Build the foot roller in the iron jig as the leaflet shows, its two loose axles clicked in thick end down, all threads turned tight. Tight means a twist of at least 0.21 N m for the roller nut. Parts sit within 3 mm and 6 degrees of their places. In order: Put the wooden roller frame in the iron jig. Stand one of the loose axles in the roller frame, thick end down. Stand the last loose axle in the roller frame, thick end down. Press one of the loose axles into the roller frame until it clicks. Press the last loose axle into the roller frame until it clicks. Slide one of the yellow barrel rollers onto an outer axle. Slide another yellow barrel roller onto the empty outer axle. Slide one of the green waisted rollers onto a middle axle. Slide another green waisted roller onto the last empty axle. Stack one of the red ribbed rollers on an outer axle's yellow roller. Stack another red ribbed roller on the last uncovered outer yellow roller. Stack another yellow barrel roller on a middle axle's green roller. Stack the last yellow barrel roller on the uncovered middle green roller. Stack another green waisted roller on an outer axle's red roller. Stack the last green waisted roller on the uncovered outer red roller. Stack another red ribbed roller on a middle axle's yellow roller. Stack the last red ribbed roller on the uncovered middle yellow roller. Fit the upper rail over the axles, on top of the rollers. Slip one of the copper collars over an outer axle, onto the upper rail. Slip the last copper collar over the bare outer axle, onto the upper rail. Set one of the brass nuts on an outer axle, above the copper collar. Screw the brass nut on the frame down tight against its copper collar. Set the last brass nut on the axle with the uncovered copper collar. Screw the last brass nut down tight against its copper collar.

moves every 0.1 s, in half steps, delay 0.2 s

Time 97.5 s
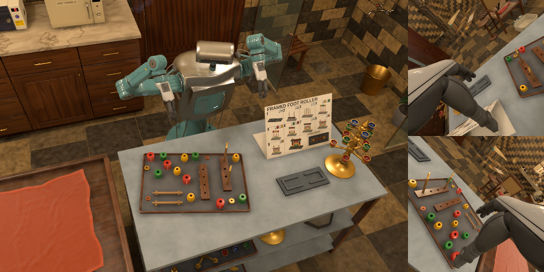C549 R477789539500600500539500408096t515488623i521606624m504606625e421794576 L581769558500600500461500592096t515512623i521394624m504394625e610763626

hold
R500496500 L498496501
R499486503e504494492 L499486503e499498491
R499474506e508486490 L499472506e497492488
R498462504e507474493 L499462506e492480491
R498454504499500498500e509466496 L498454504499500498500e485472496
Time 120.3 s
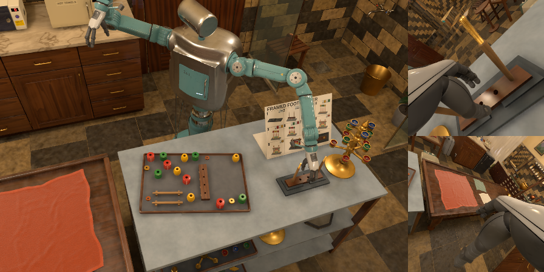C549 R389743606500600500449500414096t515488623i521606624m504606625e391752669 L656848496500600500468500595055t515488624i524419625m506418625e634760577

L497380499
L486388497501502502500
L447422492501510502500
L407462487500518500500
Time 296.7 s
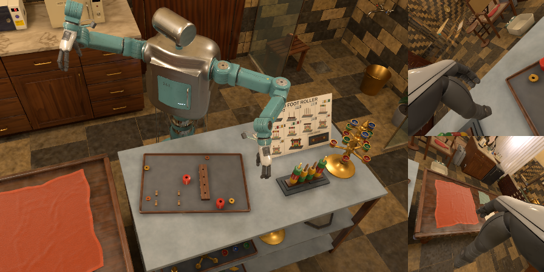C549 R368743561500600500465500406096t515488623i521606624m504606625e359752623 L581823476502600500475500597056t515489624i524418625m507417625e612774563

L381534510
L382536514498498501500e458514437
L384538517498494501500e451512434
L386538521501490502500e442516431
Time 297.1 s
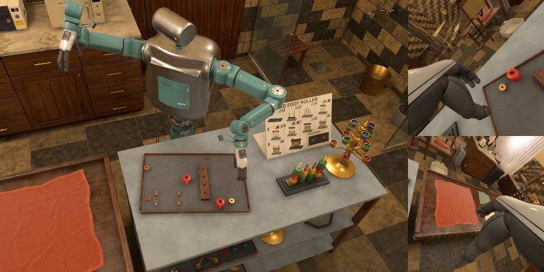C549 R368743561500600500465500406096t515488623i521606624m504606625e359752623 L555830478501600500476500597056t515489624i524418625m507417625e604778551

L386542523501490502500e432522430
L384542525501490502500
L384542525500490500500
L386542523500490500500
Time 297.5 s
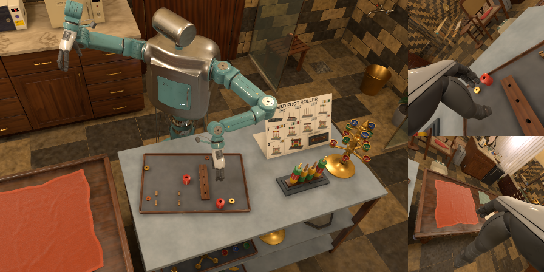C549 R368743561500600500465500406096t515488623i521606624m504606625e359752622 L531839483500600500469500595056t515489624i524418625m507417625e590782536

L387544522499492503500
L396544521499492503500e403532464
L431544515500494500500e430524477
L467540508
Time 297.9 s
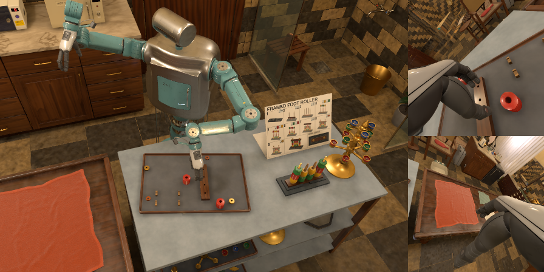C549 R368743560500600500465500406096t515488623i521606624m504606625e359752622 L507848487500600500462500593056t515489624i524418625m507417625e569790525

L489526502
hold
hold
hold
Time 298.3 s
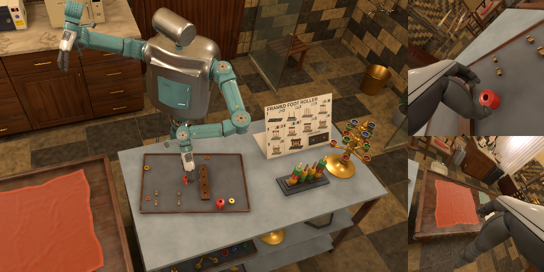C549 R368743560500600500465500406096t515488623i521606624m504606625e359753622 L502854488500600500461500592056t515489624i524418625m507417625e564793524

L498512501t500494500i499505500m500505500
L498526501
L498532501i500505500
L497528499t500496500i500505500m500505500
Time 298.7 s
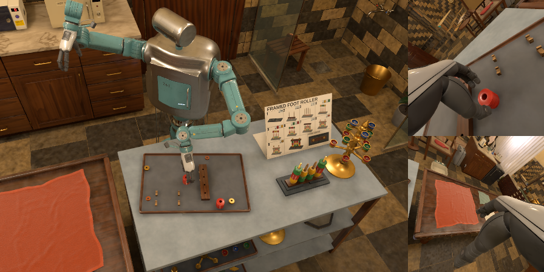C549 R368743561500600500465500406096t515488623i521606624m504606625e359753622 L502857489500600500461500592049t515485624i524422625m507421625e563794524

L498518501t500496500i500505500m500505500
L500506500i500505500
Lt500496500i500505500m500505500
Lt500496500i500504500m500505500
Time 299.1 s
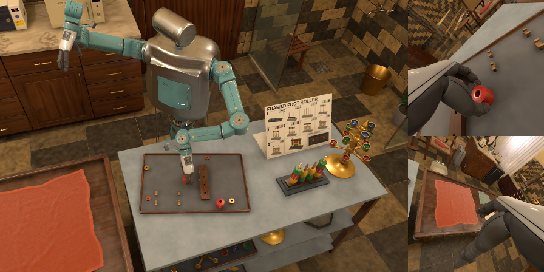C549 R368743561500600500465500406096t515488623i521606624m504606625e359753622 L502861489500600500461500592039t516481624i524427625m507426625e562796525

Lt499496500i500504500
Lt499500500i500499500m500505500
Lt500495499i500502500m500501500
Lt501487497i499505498m500504498
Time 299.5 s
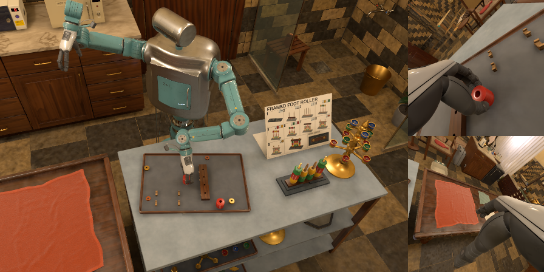C549 R368743561500600500465500406096t515488623i521606624m504606625e359753622 L502861489500600500461500592034t515479625i524430625m507430625e563796525

Lt502479495i499509498m499507497
Li499509498m499509497
L500496500t502481495i499510498m499510497
L503480501
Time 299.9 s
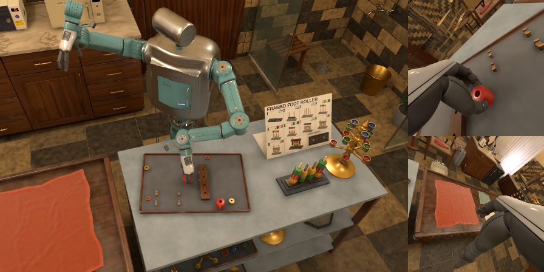C549 R368743561500600500465500406096t515488623i521606624m504606625e359753622 L502861489500600500461500592031t515477624i524431625m506430625e563796525

L510462501
L543450503
L580448504e579460522
L606452504e599456537
